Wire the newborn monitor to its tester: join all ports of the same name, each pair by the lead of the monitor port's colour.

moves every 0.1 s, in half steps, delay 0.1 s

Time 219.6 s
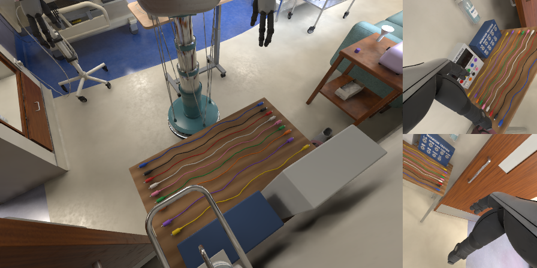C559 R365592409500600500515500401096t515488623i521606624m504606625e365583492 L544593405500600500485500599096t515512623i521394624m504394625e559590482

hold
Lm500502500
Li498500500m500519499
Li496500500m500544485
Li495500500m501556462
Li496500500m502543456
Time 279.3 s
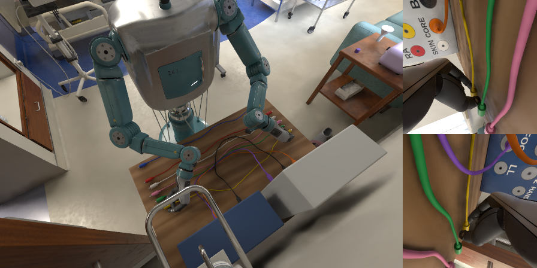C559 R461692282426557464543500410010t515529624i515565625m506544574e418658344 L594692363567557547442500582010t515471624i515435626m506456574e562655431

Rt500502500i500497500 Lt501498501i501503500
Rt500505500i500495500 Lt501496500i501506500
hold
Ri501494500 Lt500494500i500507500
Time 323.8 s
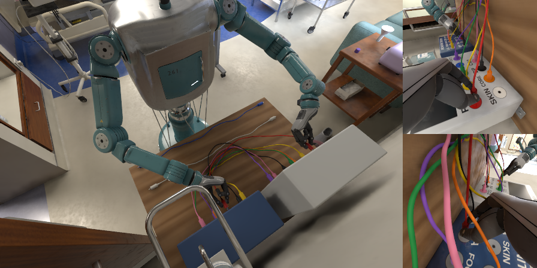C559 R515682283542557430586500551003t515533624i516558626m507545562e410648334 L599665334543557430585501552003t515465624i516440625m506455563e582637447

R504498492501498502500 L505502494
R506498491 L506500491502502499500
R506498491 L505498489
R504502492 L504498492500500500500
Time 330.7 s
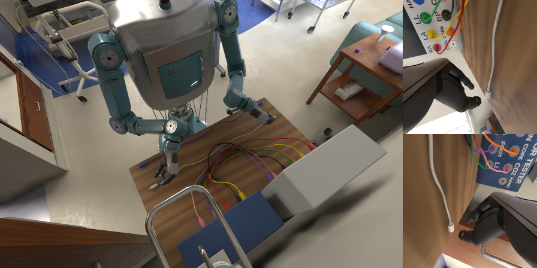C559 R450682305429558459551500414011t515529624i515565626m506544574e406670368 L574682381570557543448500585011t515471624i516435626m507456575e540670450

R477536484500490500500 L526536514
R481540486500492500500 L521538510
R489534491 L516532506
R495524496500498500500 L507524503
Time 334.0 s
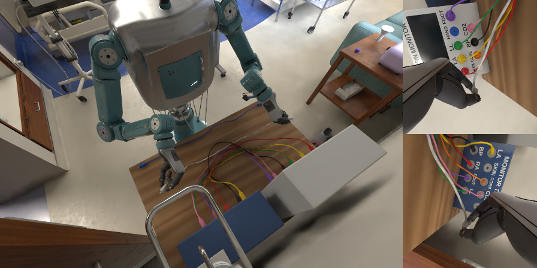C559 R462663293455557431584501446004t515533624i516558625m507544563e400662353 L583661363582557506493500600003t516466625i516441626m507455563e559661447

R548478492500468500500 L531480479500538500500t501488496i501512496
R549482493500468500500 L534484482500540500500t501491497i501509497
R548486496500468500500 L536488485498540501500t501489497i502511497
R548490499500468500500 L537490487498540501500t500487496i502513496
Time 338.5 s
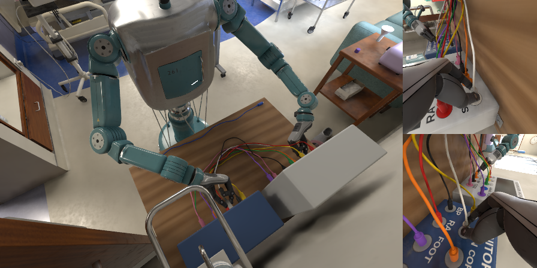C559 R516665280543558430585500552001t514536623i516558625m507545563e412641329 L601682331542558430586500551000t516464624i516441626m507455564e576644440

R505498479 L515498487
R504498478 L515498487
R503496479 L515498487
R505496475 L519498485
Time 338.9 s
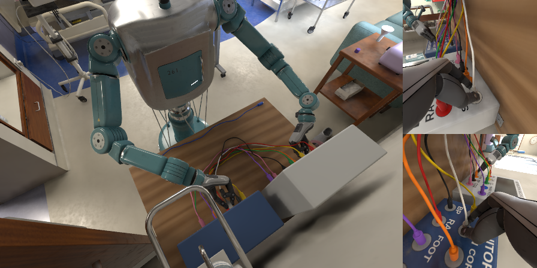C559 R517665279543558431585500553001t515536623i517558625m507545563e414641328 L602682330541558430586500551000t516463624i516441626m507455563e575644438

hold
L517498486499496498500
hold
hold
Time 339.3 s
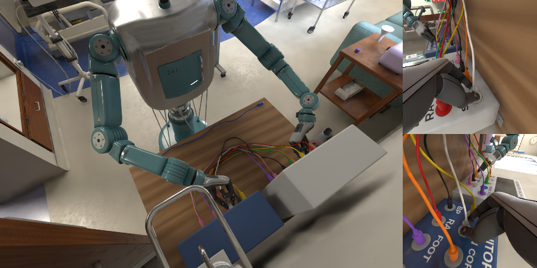C559 R517664279543558431585500553001t516536623i517558625m507545562e414641328 L602682330541558430586500550000t517463624i516441626m507455563e575644437

R501498484t503528487i505468484 L510498490t504461479i509543474
R499498491t501510497i501488496 L507500495t502471486i506534482m500500502
R499500496t500499500i500501500 L503500498t500490496i502513494m499501507
R499500498t500499500 L502500499t499506500i499496499
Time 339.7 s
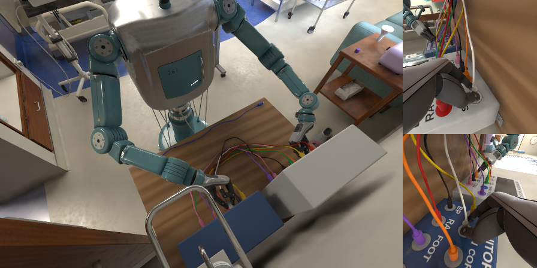C559 R517664279543558430585500553001t516536623i517559626m507545562e413641328 L602682330541558430586500551000t517464624i516441626m507455563e576644438

R500500500t500498500i500501500 L500500500t499507500i499494499m499501509
R498498501t500498500i500501500 L499496503t498508501i498494500m500500507
R496484508t500496500i499504499m500500502 L499484513i499495500m500501506
R490466514t500495500 L504470524t500502500i500498500m500499504
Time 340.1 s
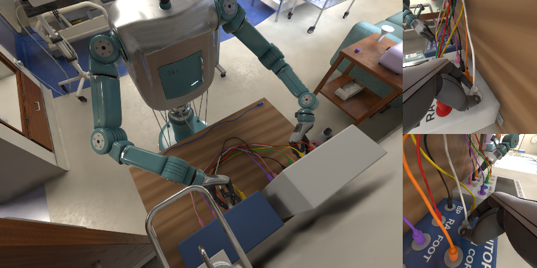C559 R517664279542557430585500552005t516533623i516561626m507545562e413641328 L602682330542557430586500552007t516469624i516437625m506457572e576644440

R481452525500502500500t500497501m500499507 L524464542t500499500i500501500m500499502
R470448535500506500500i499501500m500499504 L544462557i500501500m500499499
R457464532499518498500m500499507 L548446557
R446484527501530497500m500500505 L538424549500498500500e529458546
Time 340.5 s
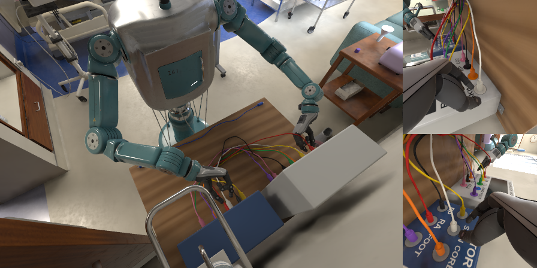C559 R513655284541557429586500550011t515529624i516565625m507544568e408640328 L606675339543557430585500552011t515472624i515435625m506456576e579641448

R441498523499534496500m499500505 L510416539500490500500e527452554
R440502519498534497500 L485422532500480500500
R442504518498534497500m500500502 L467448530497470499500
R444506517501536497500 L461474532496464501500
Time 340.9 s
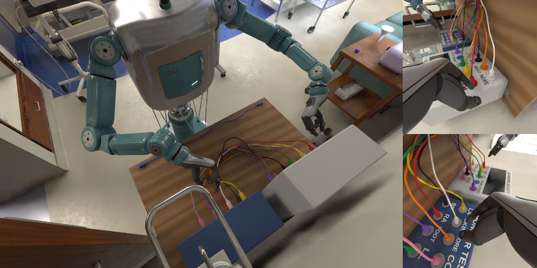C559 R502653288528556422595498532010t515529624i515565625m506544573e400646334 L610660347546557432583500556011t515471625i515435625m506456575e585631459

R445506516499536498500m500500501 L458488531494462502500
R444506514498536497500 L457494529496462501500
R444508514498534497500 L459500528496462501500
R445508516499534498500 L463502528494460502500
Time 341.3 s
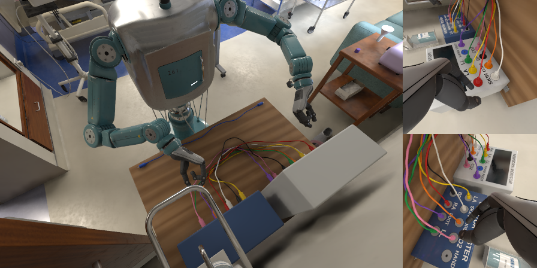C559 R488655292506555417600496504010t515529624i515565625m506543574e396653342 L602655355564556447563501577011t515471625i515435625m506456575e584629469

R445508516499536498500 L467504530496460501500
R445510516499536498500 L467506530496460501500
R446510517499534498500 L464508529496460498500e443578484
R446510517499534498500 L463510530496460498500
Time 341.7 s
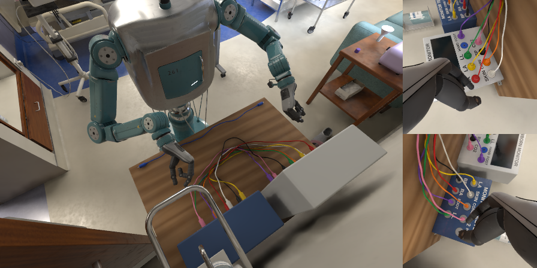C559 R477656295488554417598494482010t515529624i515565625m506543574e394659350 L595655361575555462542504591011t515471625i515435625m506456575e575643470

R445512518499536498500 L464512532497460499500
R446514520499536498500 L462514533498460501500
R446516525499536498500 L462514536498460501500
R446518527502534499500 L460516537497460499500
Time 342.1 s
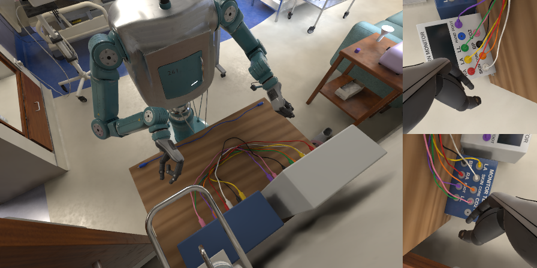C559 R463659299466554423589492455010t515529624i515565625m506543574e393663358 L587658370583554487511507599011t515471625i515435625m506456575e562657465

R447522532503534501500 L461520542500460500500
R449524535503534501500 L460524544501460502500
R451532546504536502500 L457530551504462502500
R452540554507534503500 L454538560505462504500
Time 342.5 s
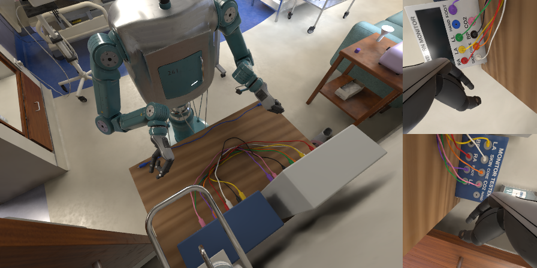C559 R450663307449556435575492434010t515529624i515565625m506543574e393667367 L578662379583555511482508598011t515471625i515435625m506456575e549666461

R455546562508530504500e504518573 L454548568506464505500e444518517
R459550564508528504500e508520601 L454554570508468504500e434514531
R466550557507522503500e507514602 L461554563508474504500e426512541
R471546546504516502500 L468552553505482504500
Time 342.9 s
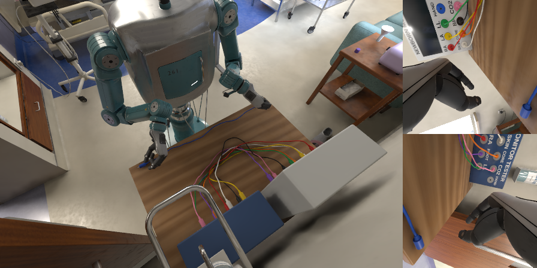C559 R441671318436557449560496420010t515529624i515565625m506543574e394671382 L569670392576557531460504591011t515471625i515435625m506456575e535671465

R479540534504510502500 L477544537504488502500
R489530522 L485532525
R495516511 L493518512
R498506504
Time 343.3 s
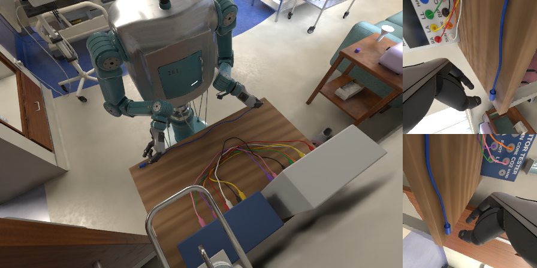C559 R435681328430558458551500414010t515529624i515565625m506543574e392670393 L563681403570557542449500586011t515471625i515435625m506456575e527671472

hold
L500500500
R499502498 L501502502
R490512492 L509512506
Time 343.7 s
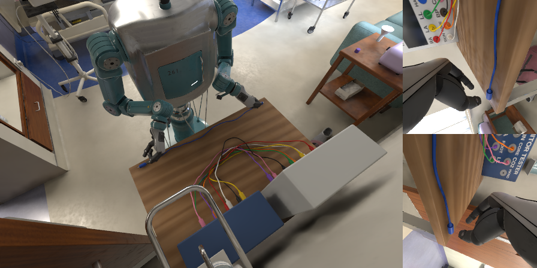C559 R435682328430558458551500414010t515529624i515565625m506543574e391670394 L563682404570557542449500586011t515471625i515435625m506456575e527670473

R479524487 L520524511
R477534487 L525536515
R478538489 L522540514
R487534492 L513534508498500501500
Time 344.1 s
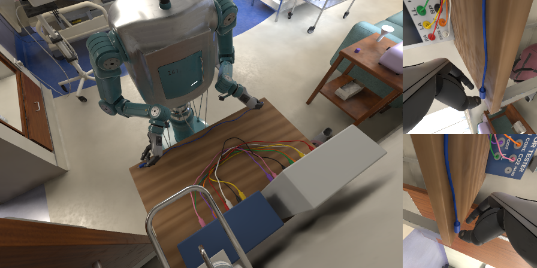C559 R432686326430558458551500414010t515529624i515565625m506543574e387669394 L566686406570557542449500586011t515471625i515435625m506456575e528669477

R493524497500498500500 L506522505
L503512501
R500502500 L500504500
hold
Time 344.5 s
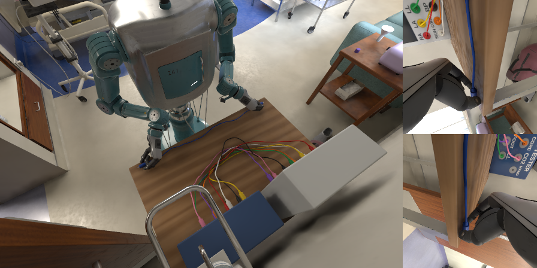C559 R430691325430557458552500415010t515529624i515565625m506543574e384668394 L568692407570557542449500586011t514471625i515435625m506456575e529668479

Rt500499500 Lt501500500
Rt500503500i500498500 Lt501497500i500502500
Rt500505500i500495500 Lt501494500i500504500
hold
Rt501505500i501495500 Lt501494500i501505500
Rt501504500i501494500 Lt501494500i501505500
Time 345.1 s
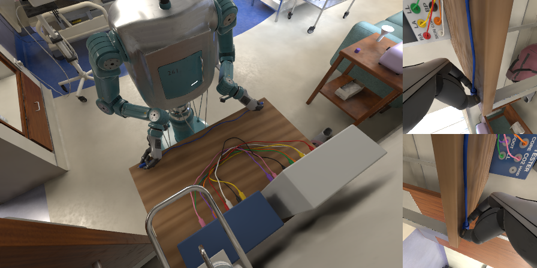C559 R430691325430558458552500415005t515533624i515562626m506543574e385668394 L568692407570558542449500586006t514467625i515438625m506456575e529668479

Rt500501500i500498500 Lt500499500i500502500
Rt501506498i501492497m500500499 Lt501493498i501507498m500501498
Rt501513495i502486494m500500497 Lt502487495i502513495m500500497
Rt501512496i502488496
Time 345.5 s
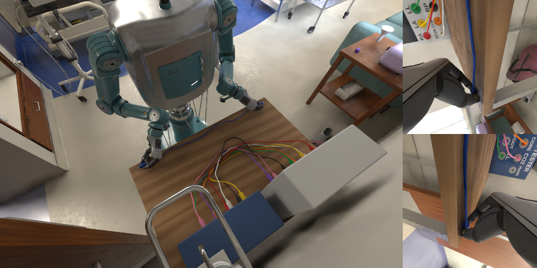C559 R430691325430558457552500415003t515534625i515560626m506543574e385668394 L568691407570558542449500586003t515466625i515439626m506456575e529668479

Rt501507498i501494498m500500497 Lt501486495i502513495m500500497
Rm500500497 Lt501492497i501508497m500500497
Rm500500497 Lm500500497
R501496497m500500497 L501498497t501493498i501507498m500500497
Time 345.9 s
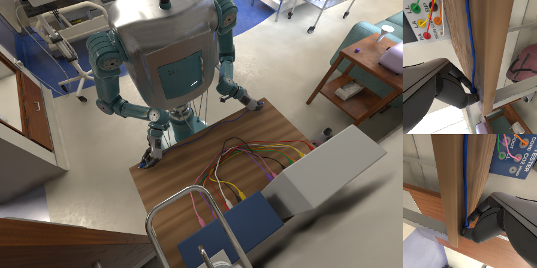C559 R430691325430557458552500415003t515534624i516559625m506544570e384668394 L568692407570558542449500586002t515465624i516440625m506456570e529668479

R505480494500496500500 L502482492500504500500m500500497
R514462488500492500500m500500497 L503460483500510500500m500500497
R527444479500486500500 L506442467500516500500
R540432470500478500500e516506453 L509430450500522500500m500500497
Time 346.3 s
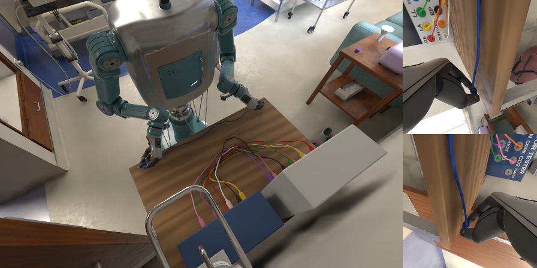C559 R432686323432558455555500417003t515534624i516560625m506544567e385668393 L568686404572558538453500588002t515465624i516440625m506456567e530668478

R552426459500470500500m500500497 L514426435500528500500
R559428452500466500500 L517428425500534500500e552500445
R560434447498464501500t501508498i501493498m500501498 L515436419500538500500t501491497i501509497m500499498e557496442
R559442445498462501500t501510497i501491497m500501499 L512444419500538500500t501489497i502511497e554492444
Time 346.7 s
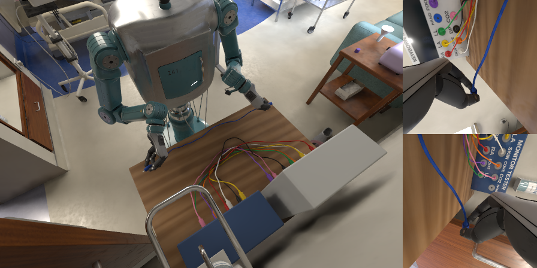C559 R444671314443557441572500431003t515534624i516560625m506544564e390669381 L571671389579558522473500596002t515465624i516440625m506456565e538669468

R553454447500460500500t501511496i502489496m500501499 L505452419500538500500t501487496i502512496
R545462450501460497500t501513496i502488496 L499460421500540500500t501486495i502514495
R538470450499460498500t501514495i502486495 L496470423500540500500t502484494i503515494
R535476449500460500500t502516494i503485494 L492476425498540501500i503516494
